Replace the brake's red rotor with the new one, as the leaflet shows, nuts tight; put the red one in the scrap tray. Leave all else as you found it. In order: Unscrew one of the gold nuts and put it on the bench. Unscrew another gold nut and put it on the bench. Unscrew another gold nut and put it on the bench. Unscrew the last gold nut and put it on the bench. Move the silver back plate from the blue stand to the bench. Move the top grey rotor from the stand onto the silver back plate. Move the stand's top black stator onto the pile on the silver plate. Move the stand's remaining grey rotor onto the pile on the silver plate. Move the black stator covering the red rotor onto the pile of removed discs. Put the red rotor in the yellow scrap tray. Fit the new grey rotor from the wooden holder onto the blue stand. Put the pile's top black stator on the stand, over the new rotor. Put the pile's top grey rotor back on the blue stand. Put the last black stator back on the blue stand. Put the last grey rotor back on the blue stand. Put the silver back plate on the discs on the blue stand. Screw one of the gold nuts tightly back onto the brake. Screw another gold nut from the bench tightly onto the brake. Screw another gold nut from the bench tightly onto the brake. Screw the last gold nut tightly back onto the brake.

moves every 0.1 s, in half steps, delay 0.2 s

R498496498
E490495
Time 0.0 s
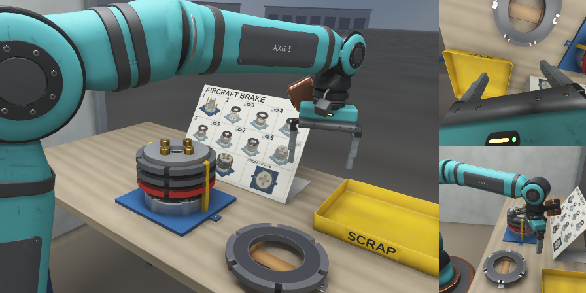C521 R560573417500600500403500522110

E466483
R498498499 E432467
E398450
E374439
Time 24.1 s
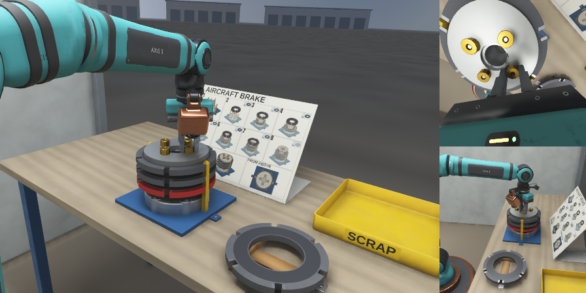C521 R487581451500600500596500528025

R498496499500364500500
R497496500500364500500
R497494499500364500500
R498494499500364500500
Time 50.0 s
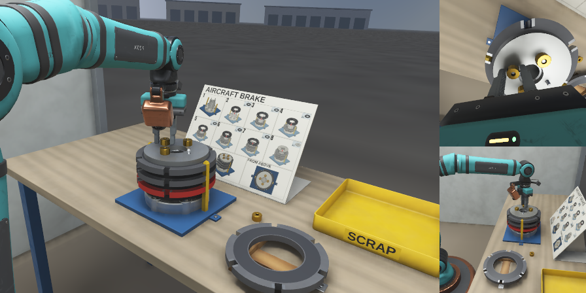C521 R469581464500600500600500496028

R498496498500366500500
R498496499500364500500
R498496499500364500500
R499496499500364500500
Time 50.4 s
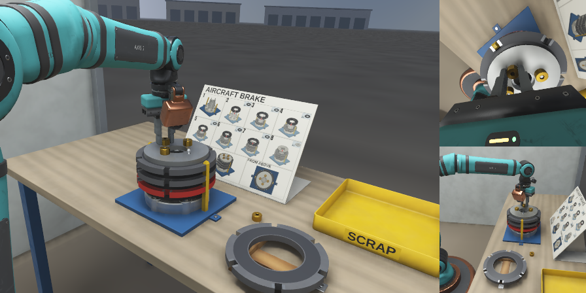C521 R469581464500600500581500559023

R499496498500366500500
R499496498500366500500
R498496498500366500500
R498494500500364500500
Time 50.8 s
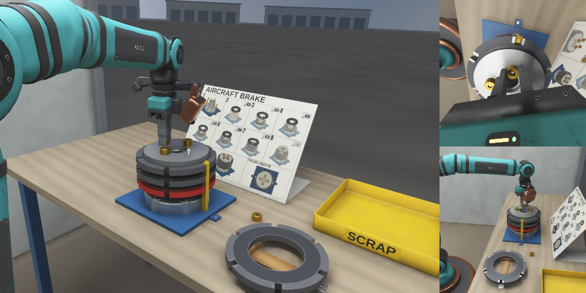C521 R469581464500600500513500599023

R498494499500364500500
R498494499500364500500
R498494499500366500500
R499494498500366500500
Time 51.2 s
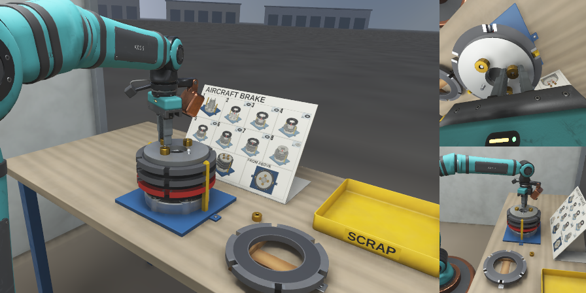C521 R469581464500600500437500578023

R498494501500366500500
R498494501500364500500
R498494500500364500500
R498494500500364500500
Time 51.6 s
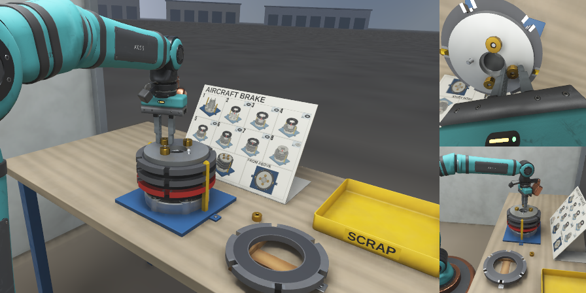C521 R469581464500600500402500518023

R498494499500366500500
R498492499500366500500
R497492500500366500500
R497492500500364500500
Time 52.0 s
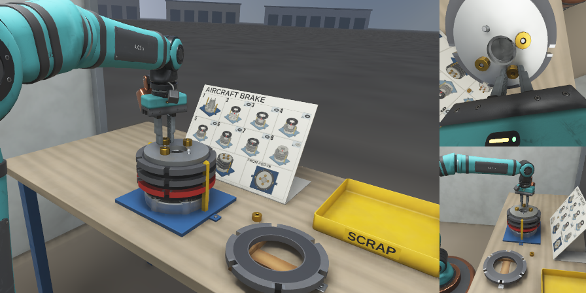C521 R469581464500600500426500433023

R497492499500364500500
R498492499500364500500
R498492498500372500500
R498496500500410500500
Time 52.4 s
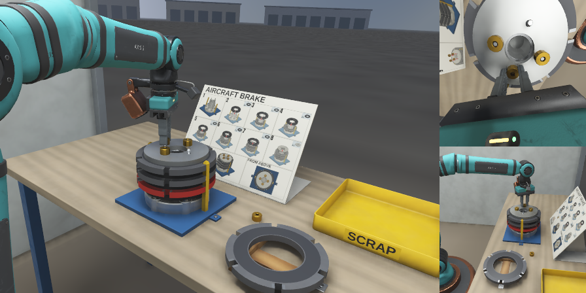C521 R469581464500600500498500400023

hold
R498498499
hold
hold
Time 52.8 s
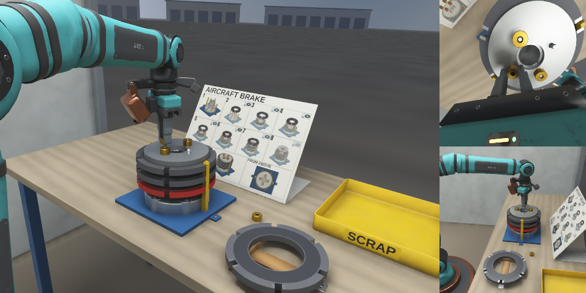C521 R469580464500600500554500416023

R498486499
R496474499500502500500
R484460502500512500500
R465458506500528500500
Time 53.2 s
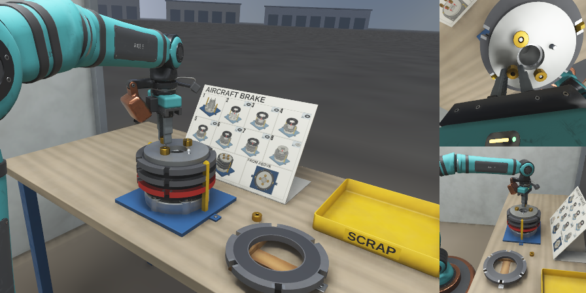C521 R469579465500600500554500416023

R431468516500550500500
R398480525500566500500
R375494532502576501500
R366502535502580501500
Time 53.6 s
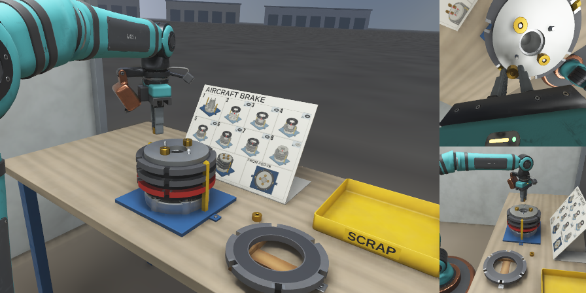C521 R462573466500600500537500407023

R362508534502582502500
R362512534500584502500
R363518535500588502500
R366524534502592502500
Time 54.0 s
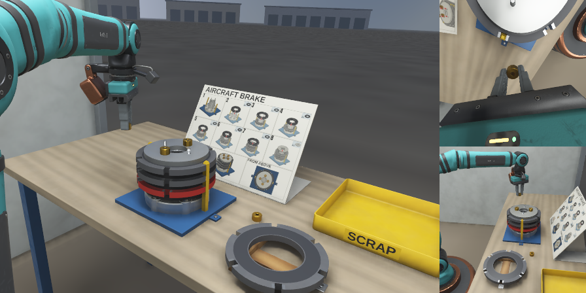C521 R442574472501600500496500400023

R368534534502596501500
R369544532503598501500
R375556532501602502500
R382570530501606501500
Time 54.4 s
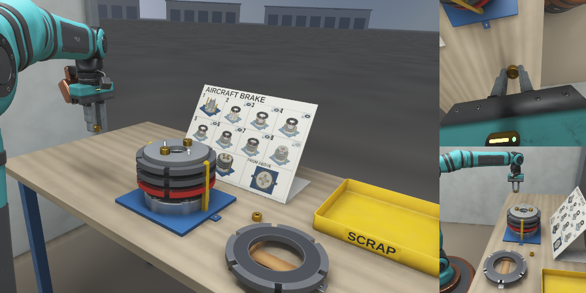C521 R419578478501600500445500416023

R396584525502608501500
R409600521502608501500
R429612518502604501500
R449622512500598502500
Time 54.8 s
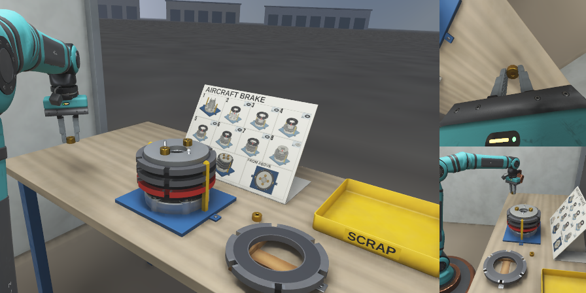C521 R396592484501600500404501472023

R470616507500580502500
R486602501500558502500
R496574499502532500500
R501550497
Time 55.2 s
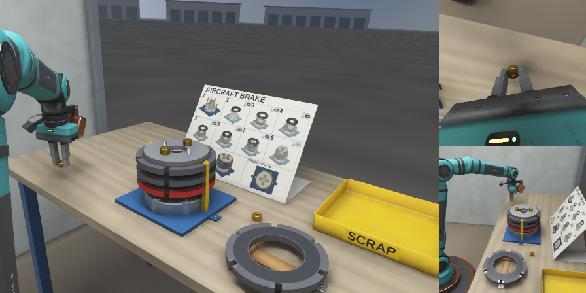C521 R387613486500600499404500527023

R501526497
hold
hold
R501498497500500500511
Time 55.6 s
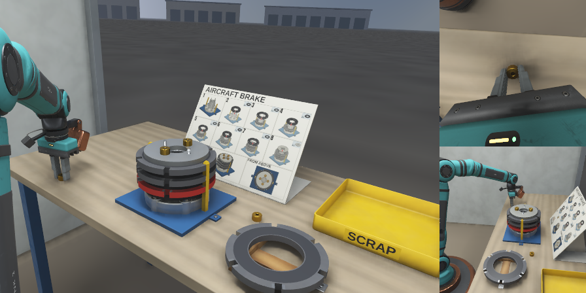C521 R387621486500600500407500536023

hold
hold
R502498499
R502496499
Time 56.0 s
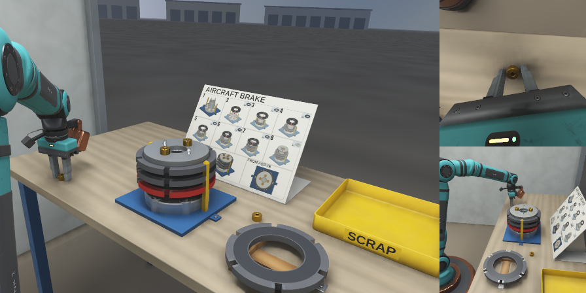C521 R386622486500600500407500536034

R502486499
R501472497
R501452497500506500500
R503432497500516500500
R511406496500536500500
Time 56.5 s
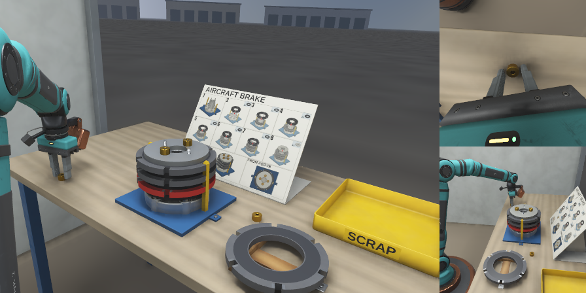C521 R387620486500600500407500536034

R521384493500554500500
R538374491500570500500
R554376489500576500500
R573390484500582500500
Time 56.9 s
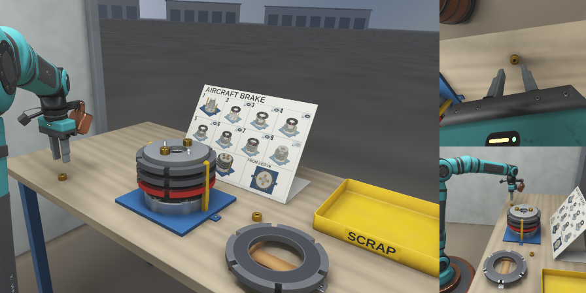C521 R389603486500600500417500556034

R591402479500584500500
R605418474500584500500
R616432475500580500500
R623446474500578500500
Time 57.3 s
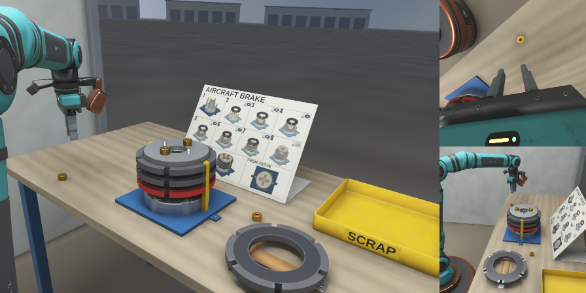C521 R401585483500600500454500589034

R628458472500574500500
R631470471500572500500
R632478471500568498500
R635486471498566498500
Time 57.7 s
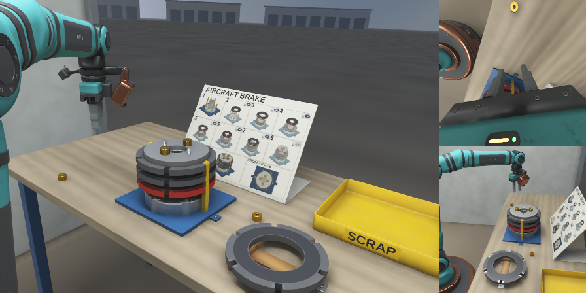C521 R422576479499600500499500600034

R635490470500562498500
R635496471500560498500
R634498472499560498500
R634500471499560498500
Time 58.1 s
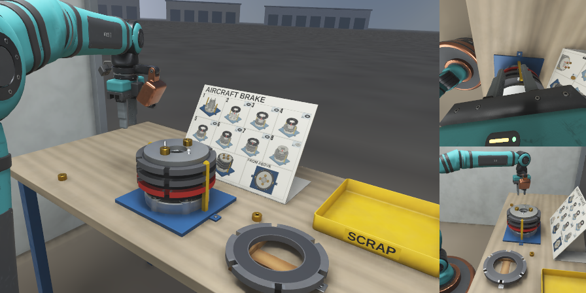C521 R445573474499600500538500593034

R634500472500560500500
R630502472500560500500
R620508474499558498500
R592522481499546499500
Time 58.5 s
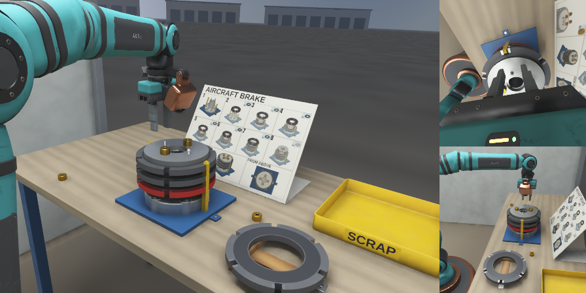C521 R469573470499600500568501573034

R560536487500534497500
R526542494
R509540496
R499524497500502500500
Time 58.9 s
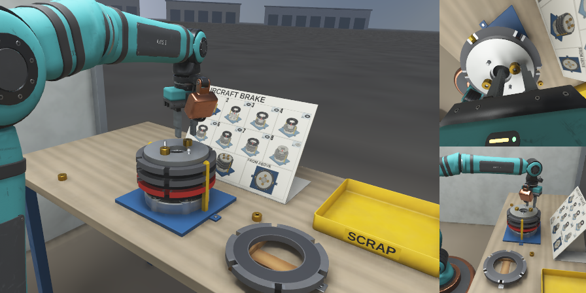C521 R484577467499600500585501552034

hold
R498500499
hold
hold
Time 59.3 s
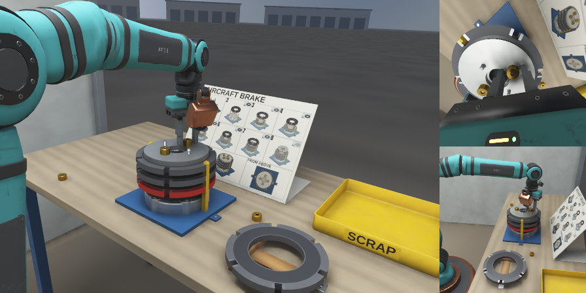C521 R484582466499600500587501550034

hold
R499496497501500498466
hold
hold
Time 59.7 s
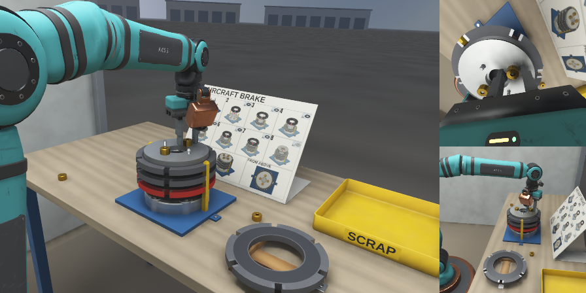C521 R484582467499600500586501550032

hold
R499498497500492500500
R499498497500454500500
R499498497500410500500
R498498499500378500500
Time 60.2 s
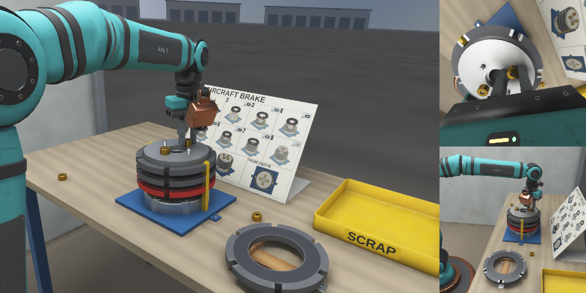C521 R484582467500600500586500552023

R499498499500368500500
R499498498500366500500
R499498498500364500500
R500498498500364500500
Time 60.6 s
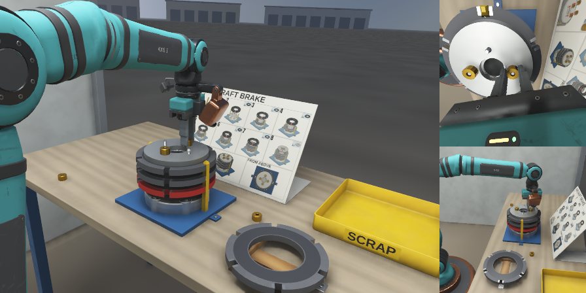C521 R484582466500600500532500595023

R500498498500364500500
R500498500500366500500
R500498500500366500500
R500498500500366500500
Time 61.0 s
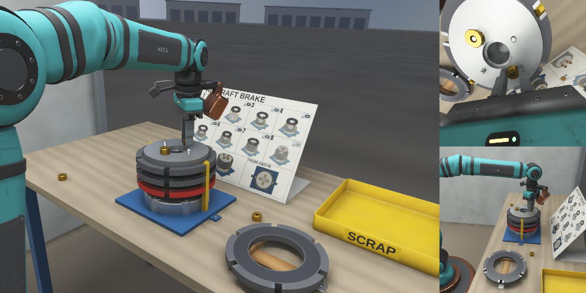C521 R484582466500600500453500588023

R500498500500366500500
R500498500500366500500
R498498501500364500500
R498498500500364500500
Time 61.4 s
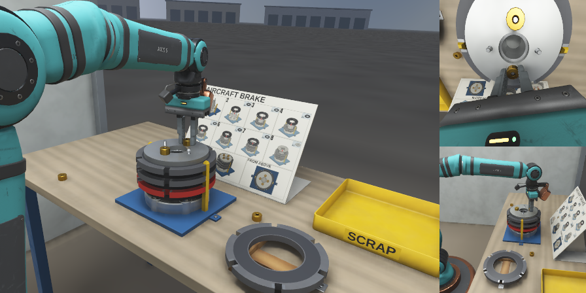C521 R484582466500600500404500528023

R498498500500364500500
R498498500500366500500
R498498499500366500500
R497498500500366500500
